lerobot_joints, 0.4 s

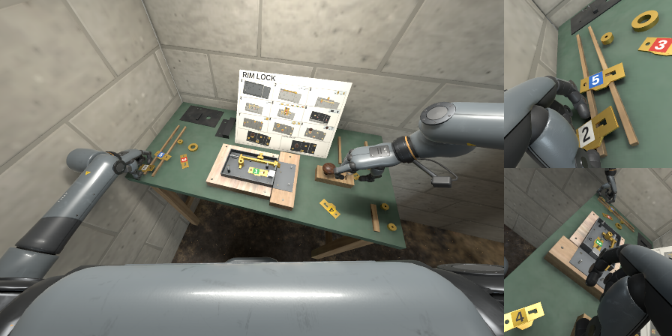R joints 11 125 -28 132 154 -39 -80, 372 -303 1007, 2 0 -100, 26 97 1, 26, tips 17 17 108, 27 75 109, 6 44 75, -13 40 66. L joints -8 53 -3 104 48 -51 8, 513 447 857, -1 -2 -100, -100 7 1, 25, tips 18 -18 107, 27 -75 109, 6 -44 75, -13 -41 66. Torso joints 712. Base. Camera 119 -1 1453, 55 -1 -84, -1 -100 0
{"right_j1.pos": 10.6, "right_j2.pos": 125.2, "right_j3.pos": -27.7, "right_j4.pos": 131.6, "right_j5.pos": 154.4, "right_j6.pos": -38.7, "right_j7.pos": -79.6, "right_grip.pos": 27, "right_thumb_x.pos": 17.1, "right_thumb_y.pos": 17.4, "right_thumb_z.pos": 108.1, "right_index_x.pos": 26.5, "right_index_y.pos": 75.1, "right_index_z.pos": 109.4, "right_middle_x.pos": 5.6, "right_middle_y.pos": 44.0, "right_middle_z.pos": 74.8, "right_ring_x.pos": -13.1, "right_ring_y.pos": 40.2, "right_ring_z.pos": 66.3, "left_j1.pos": -8.3, "left_j2.pos": 53.4, "left_j3.pos": -3.5, "left_j4.pos": 103.7, "left_j5.pos": 48.4, "left_j6.pos": -51.2, "left_j7.pos": 8.5, "left_grip.pos": 26, "left_thumb_x.pos": 17.5, "left_thumb_y.pos": -17.5, "left_thumb_z.pos": 106.9, "left_index_x.pos": 26.6, "left_index_y.pos": -75.2, "left_index_z.pos": 109.3, "left_middle_x.pos": 5.6, "left_middle_y.pos": -43.6, "left_middle_z.pos": 74.5, "left_ring_x.pos": -13.1, "left_ring_y.pos": -40.6, "left_ring_z.pos": 66.3, "t1.pos": 711.7, "forward.pos": 0.0, "left.pos": 0.0, "turn_left.pos": 0.0}

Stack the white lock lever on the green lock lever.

{"right_j1.pos": 10.5, "right_j2.pos": 125.0, "right_j3.pos": -27.5, "right_j4.pos": 131.5, "right_j5.pos": 154.2, "right_j6.pos": -38.8, "right_j7.pos": -79.3, "right_grip.pos": 27, "right_thumb_x.pos": 17.2, "right_thumb_y.pos": 17.0, "right_thumb_z.pos": 108.1, "right_index_x.pos": 26.9, "right_index_y.pos": 75.1, "right_index_z.pos": 109.4, "right_middle_x.pos": 5.6, "right_middle_y.pos": 43.5, "right_middle_z.pos": 74.0, "right_ring_x.pos": -13.3, "right_ring_y.pos": 40.2, "right_ring_z.pos": 65.7, "left_j1.pos": -8.2, "left_j2.pos": 53.3, "left_j3.pos": -3.7, "left_j4.pos": 103.4, "left_j5.pos": 48.2, "left_j6.pos": -51.0, "left_j7.pos": 8.4, "left_grip.pos": 17, "left_thumb_x.pos": 17.6, "left_thumb_y.pos": -22.1, "left_thumb_z.pos": 108.0, "left_index_x.pos": 26.3, "left_index_y.pos": -67.3, "left_index_z.pos": 109.1, "left_middle_x.pos": 5.6, "left_middle_y.pos": -43.6, "left_middle_z.pos": 74.1, "left_ring_x.pos": -13.2, "left_ring_y.pos": -40.7, "left_ring_z.pos": 65.9, "t1.pos": 711.5, "forward.pos": 0.0, "left.pos": 0.0, "turn_left.pos": 0.0}
